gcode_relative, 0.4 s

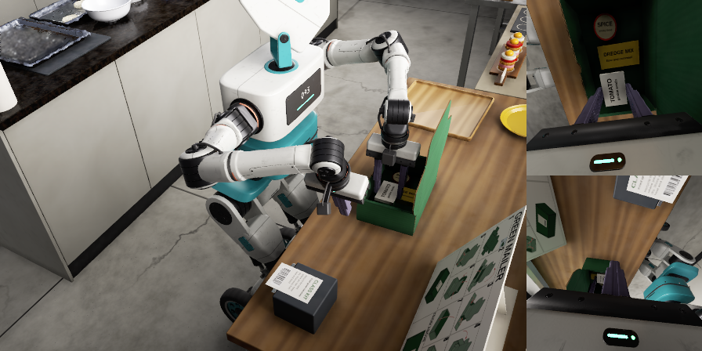R 448 -332 1020, -4 42 -91, -100 -9 0, 0. L 464 -95 902, -1 0 -100, 100 9 -1, 53. Base. Camera 833 -1143 1869, -47 61 -63, 83 55 -8

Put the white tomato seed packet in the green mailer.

T2 G91 G1 X-0.1 Y-1.3 Z-48.5 A0.0 B0.0 C0.0 S50.1
